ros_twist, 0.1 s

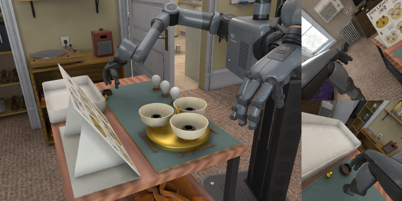R 675 -196 78, 3 -3 -100, 58 -81 5, 52, tips 16 12 123, 27 81 125, 6 81 124, -13 40 66. L 351 572 277, 0 0 -100, -94 -35 0, 96, tips 17 13 122, 29 -106 123, 6 -107 125, -18 -107 121. Camera 630 1012 518, -11 -90 -41, -99 13 -3

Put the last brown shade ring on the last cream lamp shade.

right_twist: {linear: {x: 0.083, y: -0.099, z: -0.046}, angular: {x: 0.00, y: 0.03, z: -0.13}}
right_gripper: {position: 0.052}
right_thumb: {thumb_x: 0.000, thumb_y: 0.000, thumb_z: 0.000}
right_index: {index_x: 0.000, index_y: 0.000, index_z: 0.000}
right_middle: {middle_x: 0.000, middle_y: 0.000, middle_z: 0.000}
right_ring: {ring_x: 0.000, ring_y: 0.000, ring_z: 0.000}
left_twist: {linear: {x: 0.000, y: 0.000, z: 0.000}, angular: {x: 0.00, y: 0.00, z: 0.00}}
left_gripper: {position: 0.096}
left_thumb: {thumb_x: 0.000, thumb_y: 0.000, thumb_z: 0.000}
left_index: {index_x: 0.000, index_y: 0.000, index_z: 0.000}
left_middle: {middle_x: 0.000, middle_y: 0.000, middle_z: 0.000}
left_ring: {ring_x: 0.000, ring_y: 0.000, ring_z: 0.000}
